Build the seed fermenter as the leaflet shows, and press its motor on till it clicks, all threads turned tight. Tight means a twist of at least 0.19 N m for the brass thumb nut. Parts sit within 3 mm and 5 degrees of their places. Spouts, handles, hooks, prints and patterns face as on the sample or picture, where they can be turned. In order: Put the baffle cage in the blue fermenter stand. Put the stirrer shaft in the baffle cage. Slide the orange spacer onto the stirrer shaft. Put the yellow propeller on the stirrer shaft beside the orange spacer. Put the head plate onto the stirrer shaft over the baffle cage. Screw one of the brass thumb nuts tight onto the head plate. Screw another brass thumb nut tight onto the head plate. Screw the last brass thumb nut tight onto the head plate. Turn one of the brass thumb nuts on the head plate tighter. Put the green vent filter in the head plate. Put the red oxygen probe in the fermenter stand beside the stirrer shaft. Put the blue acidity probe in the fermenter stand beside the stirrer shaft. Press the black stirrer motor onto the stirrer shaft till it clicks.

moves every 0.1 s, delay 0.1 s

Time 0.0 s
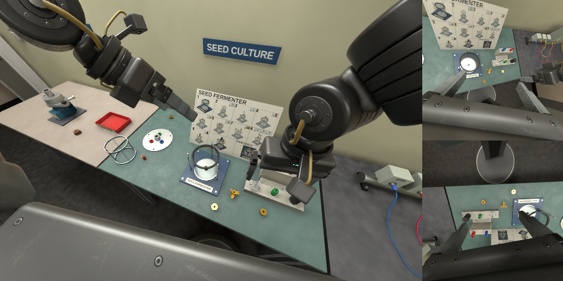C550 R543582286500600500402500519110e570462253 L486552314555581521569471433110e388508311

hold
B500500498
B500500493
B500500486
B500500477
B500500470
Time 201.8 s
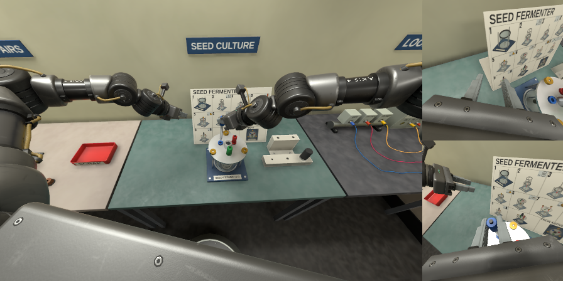C550 R514599359450564559577501564019e607532307 L467613387537571560585500448043e386545323

hold
hold
hold
hold
R500504501499500500500
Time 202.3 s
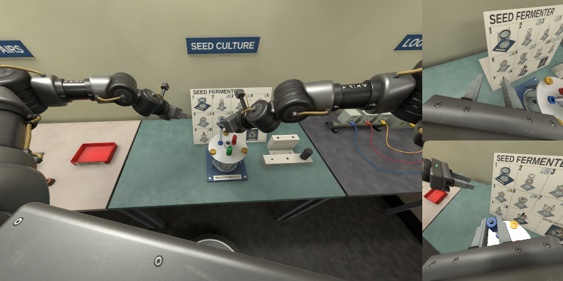C550 R514601359450563559576500565019e607534308 L468613387537571560585500448043e386545323

R500507501
R500508500
R500508500
R500512500
R500517500
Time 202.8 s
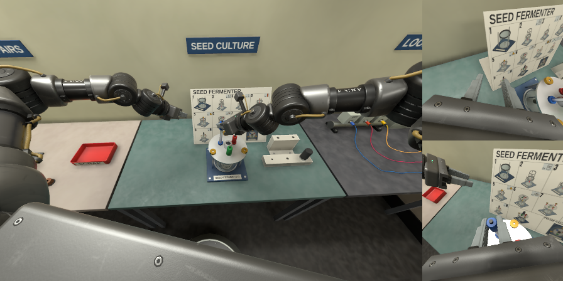C550 R514605359450564558576500565019e607536308 L468613387537571560585500448043e386545323

R500525500
R500531500499500500500
R500533500e498522503
R500533500
R500531500
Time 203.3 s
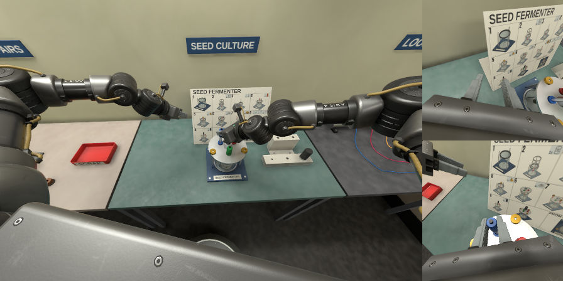C550 R514617360450564558576501565019e607545309 L467612387537571560585500448043e386545323

R500528500
R500521500
R500515500
R500512500
R500510500
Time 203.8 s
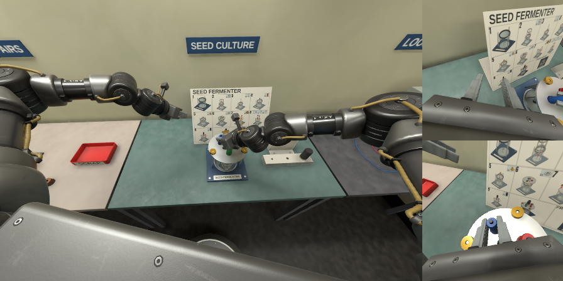C550 R514627360450564558576501565019e606554310 L467612387537571561585500448043e386545323

R500510500
R500513500
hold
hold
R500508500
R500503500499500499516
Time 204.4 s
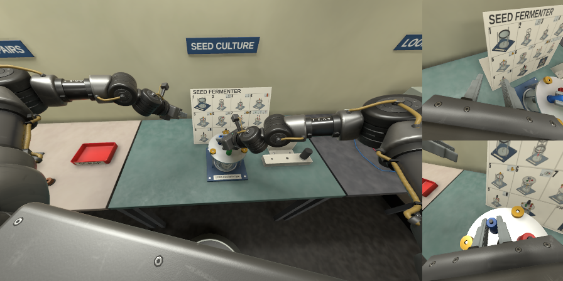C550 R514627360450563559576500565019e606555311 L468612387537570561585500448043e386545324

R500501500
hold
hold
R501498498
R501494498
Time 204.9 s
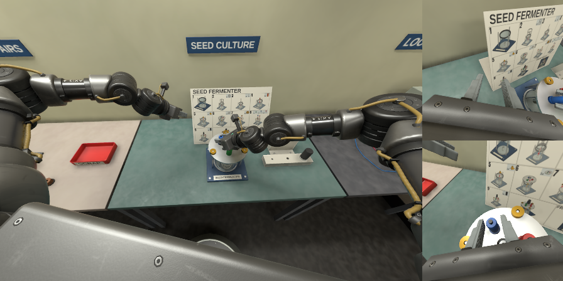C550 R514627359451564558576500565035e606555310 L468612387537571560585500448043e386545323

R502488498
R503479497
R506474495500501500531e505475497
R513478494500504500500
R523486495500507500500
